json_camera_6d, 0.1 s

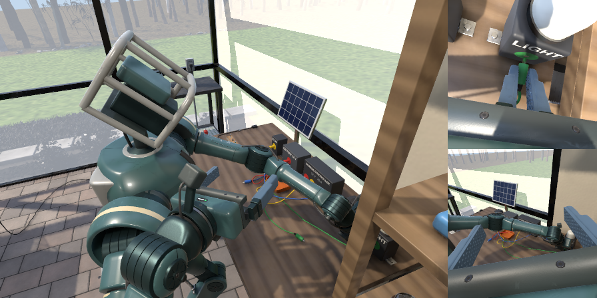R 30 52 469, 54 -41 74, 83 8 -56, 110. L 452 300 834, 64 64 42, 31 28 -91, 13. Base. Camera 1575, -6 -85 -52
{"right": {"position": [0.030, 0.052, 0.469], "rotation": [-0.171, -0.909, -0.380, 0.825, 0.078, -0.559], "gripper": 0.110}, "left": {"position": [0.452, 0.300, 0.834], "rotation": [0.699, -0.715, 0.020, 0.313, 0.281, -0.907], "gripper": 0.013}, "base": [0.000, 0.000, 0.000]}

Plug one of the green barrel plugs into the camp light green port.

{"right": {"position": [0.030, 0.052, 0.469], "rotation": [-0.171, -0.909, -0.379, 0.825, 0.078, -0.559], "gripper": 0.110}, "left": {"position": [0.457, 0.298, 0.835], "rotation": [0.699, -0.715, 0.021, 0.313, 0.280, -0.908], "gripper": 0.000}, "base": [0.000, 0.000, 0.000]}
